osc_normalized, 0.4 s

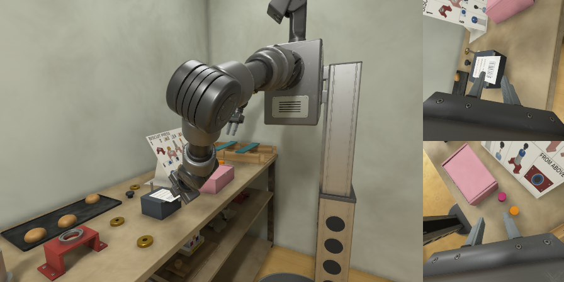R 442 -258 239, 17 38 -91, 91 -42 0, 40. L 400 355 110, 66 -48 -59, -65 5 -76, 35. Base. Camera -62 961 440, 46 -87 -18, -89 -46 -3

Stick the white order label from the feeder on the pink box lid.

[0.000, 0.000, 0.000, 0.000, 0.000, 0.000, 0.27, 0.080, -0.068, -0.085, 0.000, 0.000, 0.000, 0.36, 0.000, 0.000, 0.000]
